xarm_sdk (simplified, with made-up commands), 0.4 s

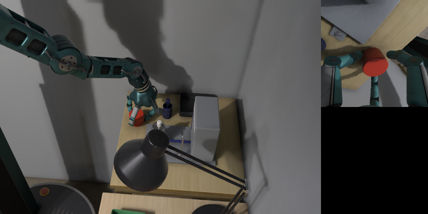R 372 340 811, -22 -10 -97, -88 -40 24, 65, tips 0 -41 152, 35 20 152, -35 20 153. Base. Camera 686 -498 1804, -18 67 -72, 96 28 3
arm.set_servo_cartesian([371.9, 340.2, 811.1, 166.3, 0.0, -65.6])
arm.set_gripper_position(375)
arm.move_thumb(0.0, -41.0, 152.1)
arm.move_index(35.4, 20.4, 152.1)
arm.move_middle(-35.3, 20.4, 152.5)
base.move(0.0, 0.0, 0.0)

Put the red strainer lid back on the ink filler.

arm.set_servo_cartesian([371.8, 340.2, 812.0, 166.3, 0.0, -65.6])
arm.set_gripper_position(235)
arm.move_thumb(0.0, -34.7, 152.1)
arm.move_index(29.3, 17.2, 152.1)
arm.move_middle(-28.1, 15.5, 152.5)
base.move(0.1, 0.0, 0.0)
